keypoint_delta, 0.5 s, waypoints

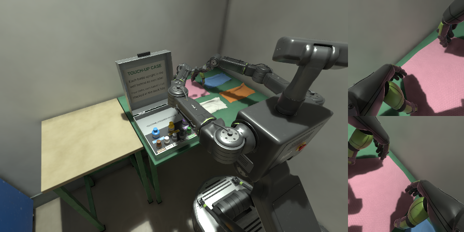R 174 657 1086, -2 100 -2, -76 -1 65, 81, tips 15 -1 125, 21 94 126, 4 94 125, -12 95 122, -28 96 107. L 13 657 996, -5 100 -3, 51 0 -86, 81, tips 15 1 124, 21 -94 126, 4 -95 125, -12 -95 122, -28 -96 106. Base. Camera 1497, 0 68 73, 100 1 0

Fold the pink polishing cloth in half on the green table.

R499526499501500499501500499t500500500i500500500m500500500r500500500l500500500 L499525500502501497497500504t500500500i500500500m500500500r500500500l500500500 B500500500
